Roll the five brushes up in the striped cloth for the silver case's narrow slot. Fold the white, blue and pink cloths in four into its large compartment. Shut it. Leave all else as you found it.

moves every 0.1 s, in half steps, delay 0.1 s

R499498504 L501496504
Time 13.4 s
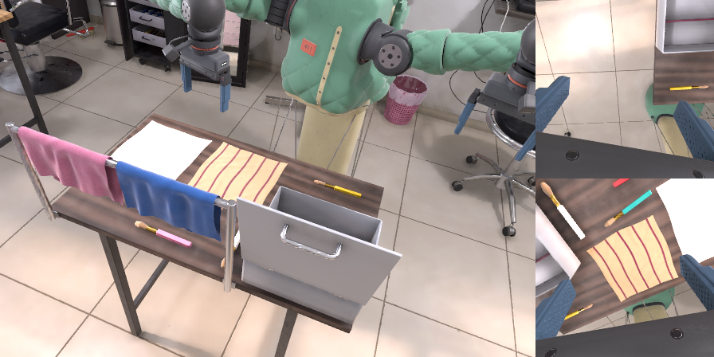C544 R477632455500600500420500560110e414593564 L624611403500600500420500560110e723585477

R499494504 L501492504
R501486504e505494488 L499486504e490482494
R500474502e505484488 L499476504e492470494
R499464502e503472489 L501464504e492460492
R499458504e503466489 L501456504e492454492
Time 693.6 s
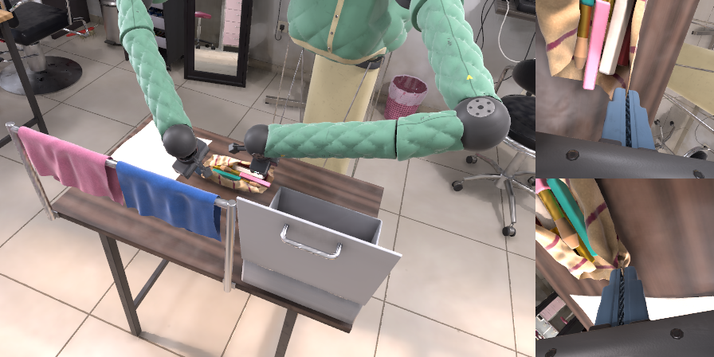C544 R469711475516589544450545426002e414607556 L521703476516585550530447579002e627608422

L494510483497504495500e465502501
L494512483496506493500
L493514487498506492500
L493516489498504492500
L496520491496504493500
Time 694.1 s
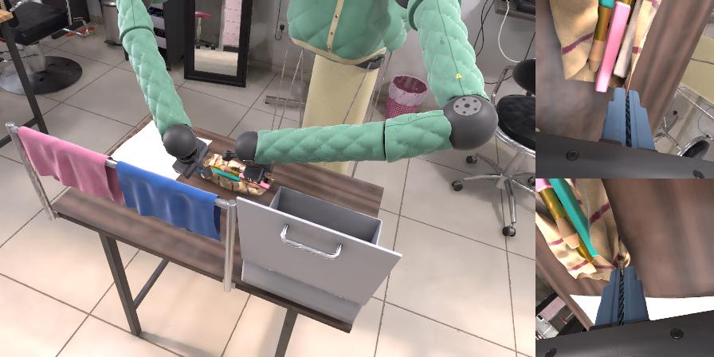C544 R469711475516589544450545426002e414607556 L520707472524584548530447579002e620608422

L497518495497504495500
L499516496497504495500
L500514498
L500512500497502497500
L500508500
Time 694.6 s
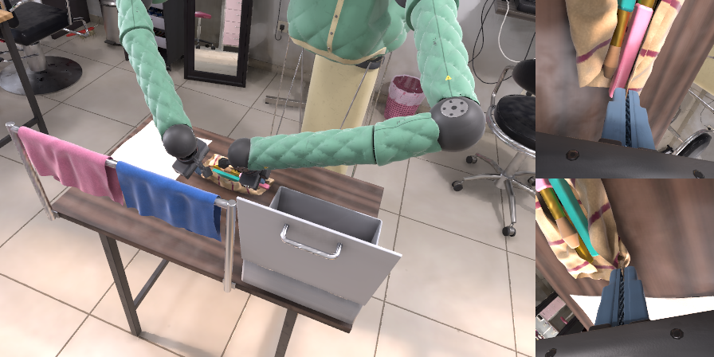C544 R469711475516589544450545426002e414607556 L519712470529584545530447579002e615610422

hold
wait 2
L499496502500500500510
hold
L500498502
hold
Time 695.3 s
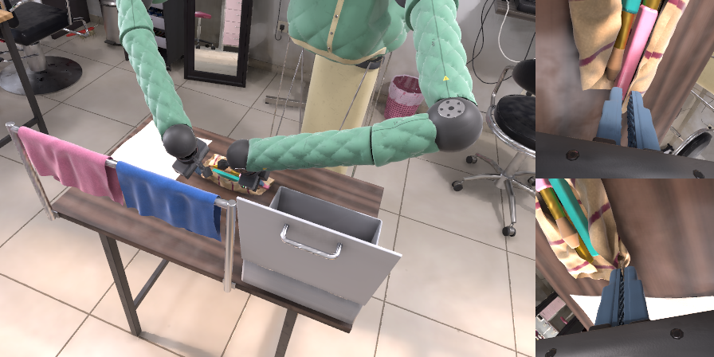C544 R469711475516589544450545426002e414607556 L519713469530584545530447579008e614611423

hold
hold
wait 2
L494480493500500500522
L488466486e485486498
L487468491496492499500
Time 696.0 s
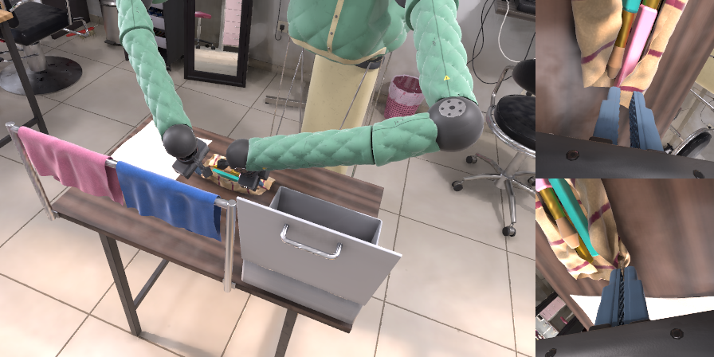C544 R469711475516589544450545426002e414607556 L518710468530584545530447579018e614610423

L492482500491484498500
L492486502487478497500
L490488502483472498500
L490490502481468497500
L493492504481466497500
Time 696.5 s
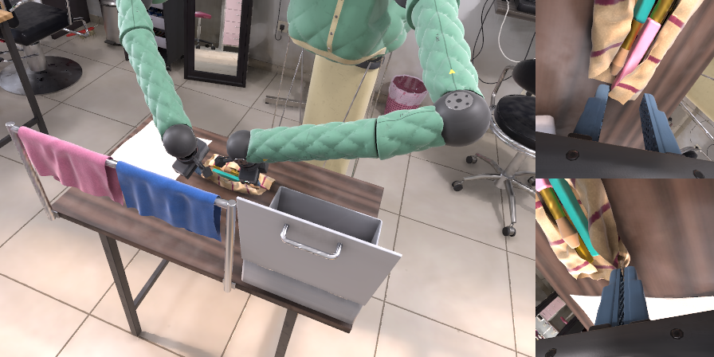C544 R469711475516589544450545426002e414607556 L515706467523588541513456589034e615605421

L493492504481466497500e491486498
L492494502479466497500
L492496502481466497500
L492496502481466497500
L492496502481466497500
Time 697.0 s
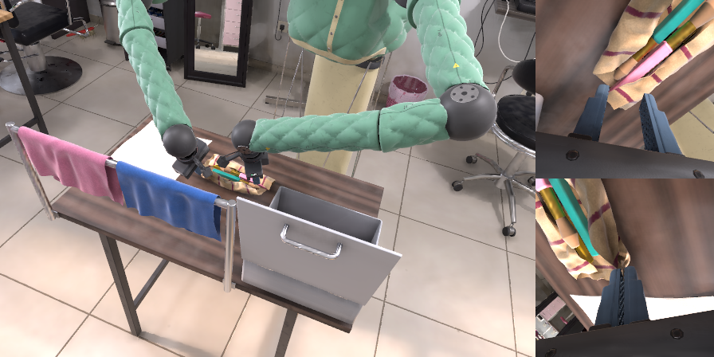C544 R469711475516589544450545426002e414607556 L513706467515594530482473595034e616601421

L490496502481466497500
L490498502483464498500
L491500504486464502500e490498501
L491502504488462501500
L488500503488462501500
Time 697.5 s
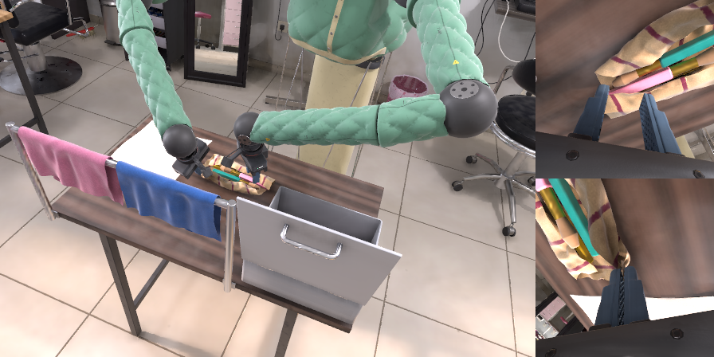C544 R469711475516589544450545426002e414607556 L511706467509598519452487587034e615599420

L488500503488462501500
L489502505488462501500
L489504505488462501500
L491504504488464501500e482508503
L490506502490466501500
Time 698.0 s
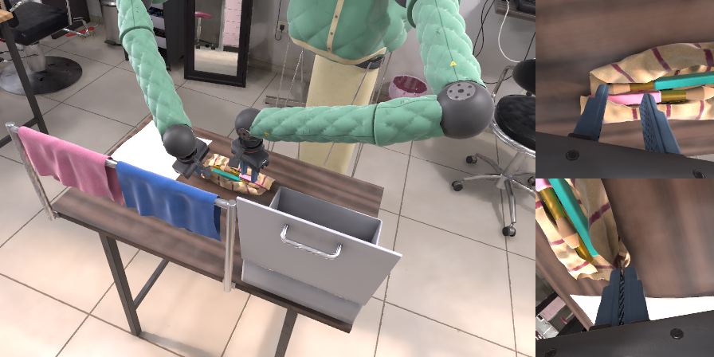C544 R469711475516589544450545426002e414607556 L508707468503599511425495566034e614600421

L490506502490468501500
L492506502490472501500
L493504504492476502500
L495502503494480501500
L497502503494482501500
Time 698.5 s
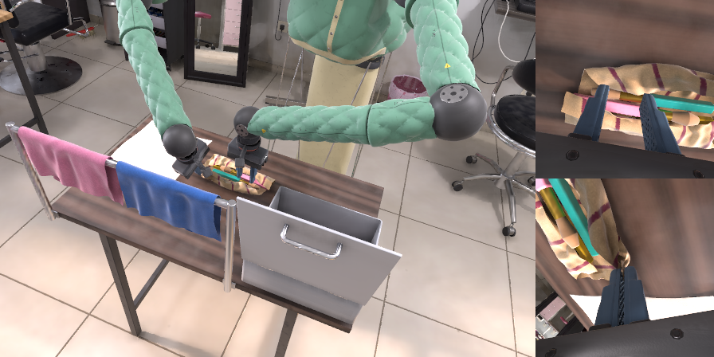C544 R469711475516589544450545426002e414607556 L505709468500600503410499544034e611602421

L497502503494486500500
L497500503496490499500
hold
L500498502
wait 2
R500498502500500498500 L499498502500498500497e488498501
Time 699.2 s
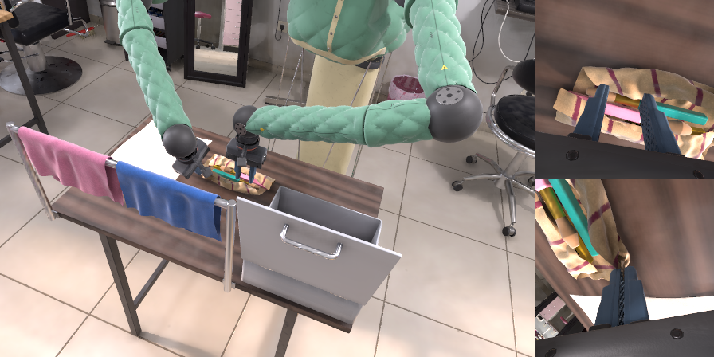C544 R469711475516589544450545426002e414607556 L505710468500600500407500536034e610603421

R500498502497500497500 L497500505500494500500e486500502
R500498502495502497500 L495500505500492500500e488510503
R501496504493502496500 L493504506500490500500e489518505
R501496504493502496500 L493506504498490500500e487518505
R499498502493502496500 L495510505498488500497e487518505
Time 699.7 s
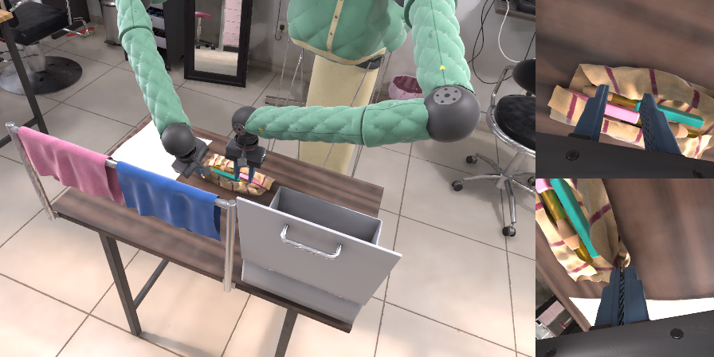C544 R469711475518589541450545426002e413608558 L504711468500600500405500531034e609604422

R500498502493500496500 L497514505500488500500e489518505
R500498502490500494500 L499514502500488500500e489518505
R500498502493502496500 L499516502500490500500e491518504
R500498502493502496500 L500518502500492500500
R502496501493500496500 L500520502
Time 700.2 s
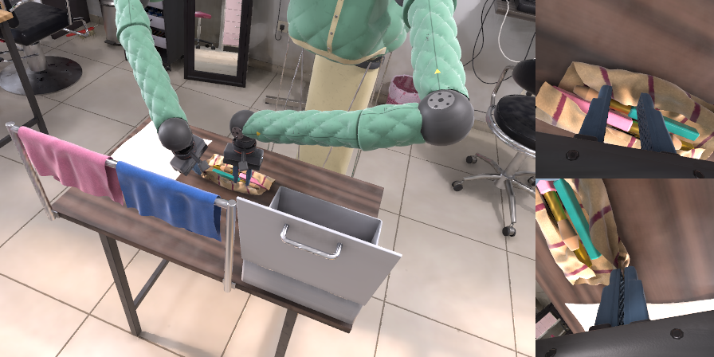C544 R469711475523591535451541423002e411609563 L503714469500600500402500521028e607607422

R500498502493500496500 L500522502
L500518502
R500498502498502499500 L500512502
hold
hold
